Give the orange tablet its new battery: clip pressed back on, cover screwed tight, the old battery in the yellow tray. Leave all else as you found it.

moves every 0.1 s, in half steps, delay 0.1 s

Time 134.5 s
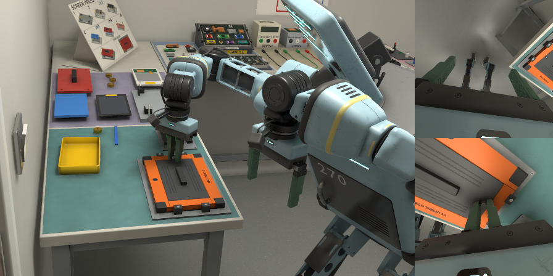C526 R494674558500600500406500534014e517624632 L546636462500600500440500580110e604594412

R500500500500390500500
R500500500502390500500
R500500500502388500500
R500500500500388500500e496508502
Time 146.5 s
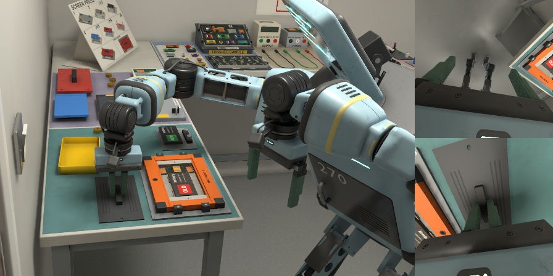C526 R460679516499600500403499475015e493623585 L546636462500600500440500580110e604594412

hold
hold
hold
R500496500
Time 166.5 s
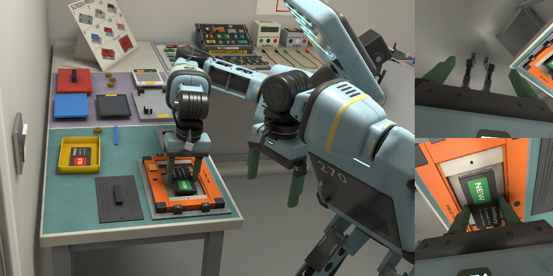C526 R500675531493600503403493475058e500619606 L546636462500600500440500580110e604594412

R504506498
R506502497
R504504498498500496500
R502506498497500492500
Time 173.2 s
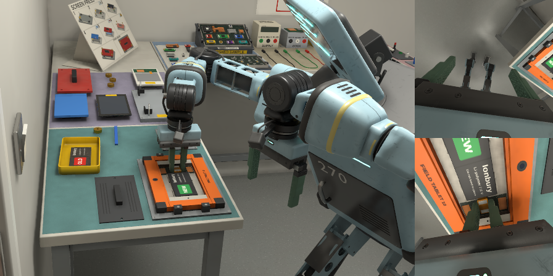C526 R496677549500600501403500476019e510624624 L546636462499600500440500580110e604594412

R500522500500500500500
R500528500
R498502500
hold
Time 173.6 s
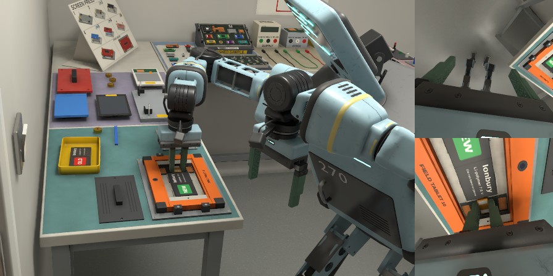C526 R496677549499600501403500476019e510624624 L546636462500600500440500580110e604594412

hold
hold
hold
hold
R500500500
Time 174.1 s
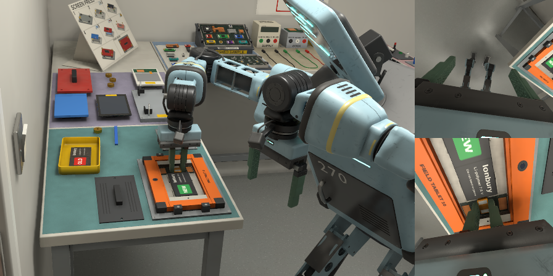C526 R496677549499600501403500476019e510624624 L546636462500600500440500580110e604594412

R500498500
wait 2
R500498500500498500510
R500498500500498500508
R500498500500500500500
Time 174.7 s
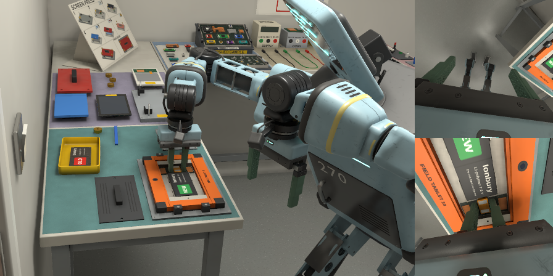C526 R496677549499600501403499475027e510624624 L546636462500600500440500580110e604594412

hold
R500498500
R500484500
R498468498
R489450491
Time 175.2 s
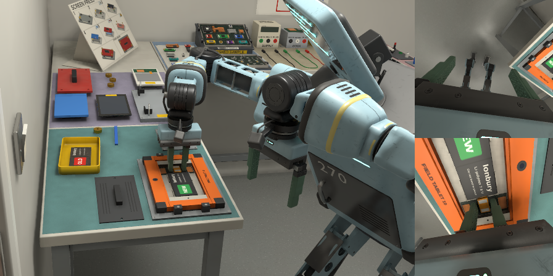C526 R496675549499600500403499476027e510623624 L546636462500600500440500580110e604594412

R476438478
R454438455
R432446437e461466430
R417462424e458470415
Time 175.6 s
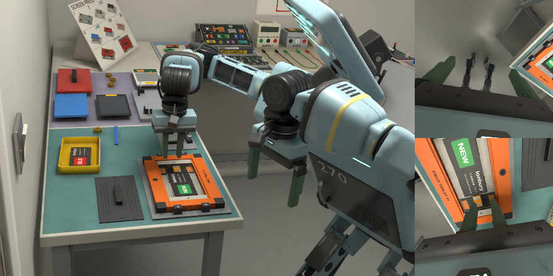C526 R488662542499600500403500476027e504616613 L546636462500600500440500580110e604594412

R412478419e461476408
R415494421
R423508428
R435518441498500502500
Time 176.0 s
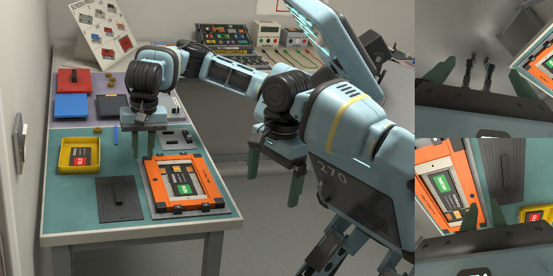C526 R470657524500600501403500476027e497611593 L546636462500600500440500580110e604594412

R450526455
R469532473
R483530488
R494520497
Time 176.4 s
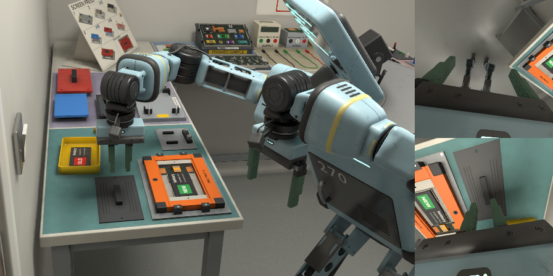C526 R460663516500600500403500476027e495612585 L546636462500600500440500580110e604594412

hold
R500500500
hold
R500504500
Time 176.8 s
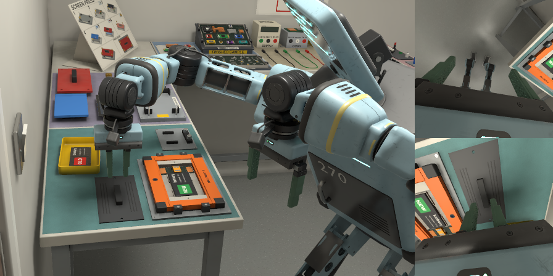C526 R460664516499600500403499476027e495613585 L546636462500600500440500580110e604594412

R502522500500500498500
R502540500e496520500
R500550498e496528502
R500548500
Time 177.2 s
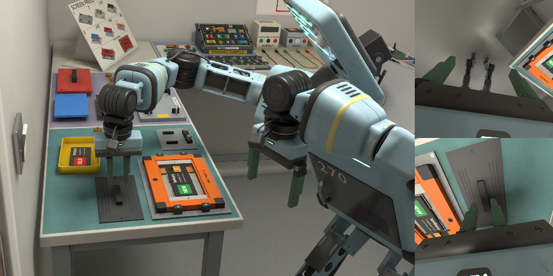C526 R460672516500600500403500476027e494617585 L546636462500600500440500580110e604594412

R500540500
R500532500
R500522500
R500510500
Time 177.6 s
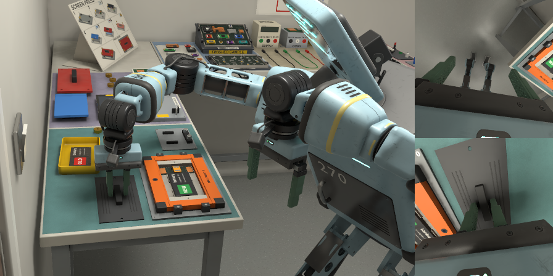C526 R460679516500600500403500476027e494619585 L546636462500600500440500580110e604594412

hold
hold
R500500500500500500473
hold
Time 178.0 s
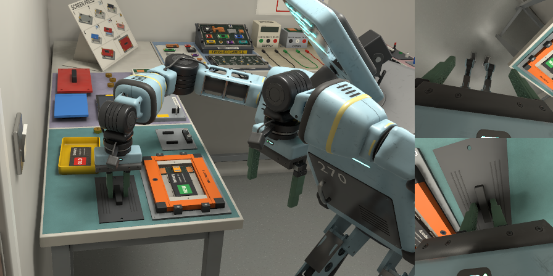C526 R460679516500600500403500476018e494619585 L546636462500600500440500580110e604594412

hold
hold
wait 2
R500486500
R502470500
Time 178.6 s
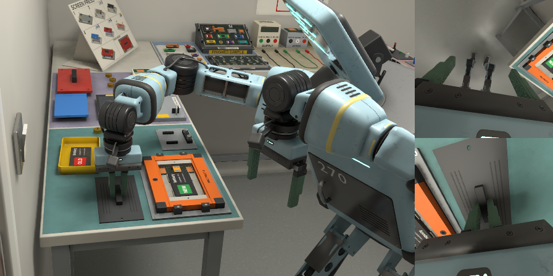C526 R460678516500600500403500476015e494619585 L546636462500600500440500580110e604594412

R510454505
R523444512
R550452525
R576466540502500500500e514492558
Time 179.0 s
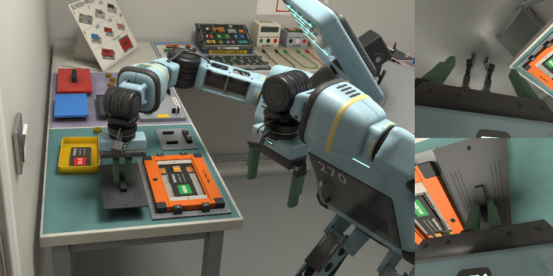C526 R466668518500600500403500476015e495614590 L546636462500600500440500580110e604594412

R590480549502500500500e518502566
R594490549500500502500e521504568
R590500547502500502500e520506558
R582504542
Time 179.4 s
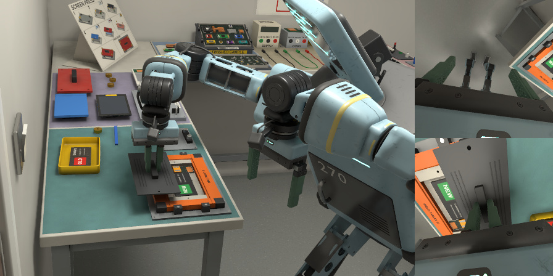C526 R486665529497600501403498476015e500615604 L546636462500600500440500580110e604593412

R571512537502500500500
R555516530
R536522518500500502500
R519524510
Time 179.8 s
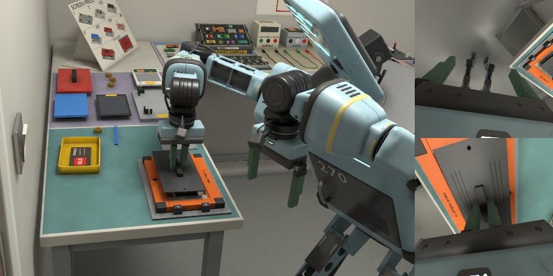C526 R498670535496600501403496476015e503617611 L546636462500600500440500580110e604594412

R508514505
hold
R500500500
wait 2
R500504498
R500508498502500502500
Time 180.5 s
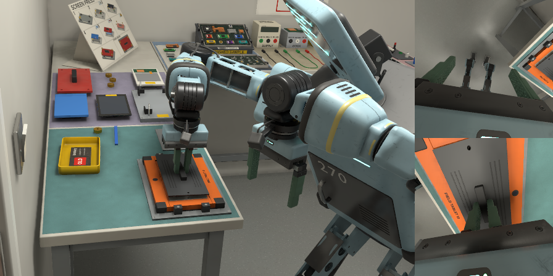C526 R499671536496600501403496476015e503617612 L546636462500600500440500580110e604593412

R500510500
R500510500
R502506498
R506504497
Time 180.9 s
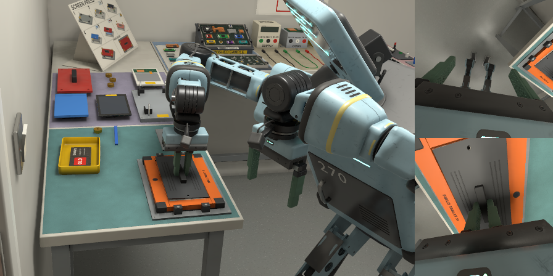C526 R499673535495600502403496476015e503618611 L546636462500600500440500580110e604593412

R506504497498500498500
R502504498498500496500
R502506498499500494500
R500506500499500494500
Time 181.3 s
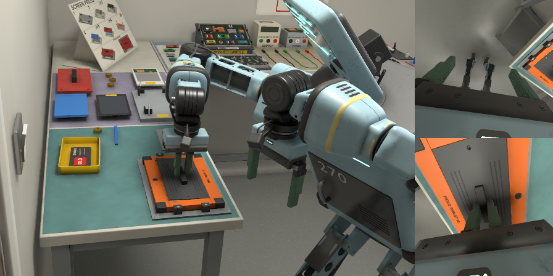C526 R499674535497600501403498476015e503618612 L546636462500600500440500580110e604593412

hold
R500502500
R500502500
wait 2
R500500500
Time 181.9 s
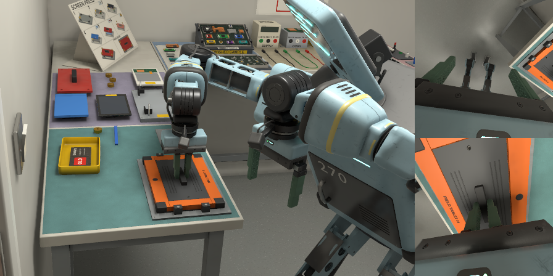C526 R499674535500600500403500476015e503618612 L546636462500600500440500580110e604593412

hold
hold
hold
R500500500500500500510
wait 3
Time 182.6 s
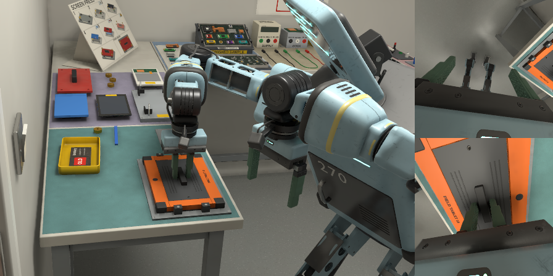C526 R499674535500600500403500476025e503618612 L546636462500600500440500580110e604593412

R500494500
R500482500
R499472510500496500500
R500468536500482500500
R504470565500468500497
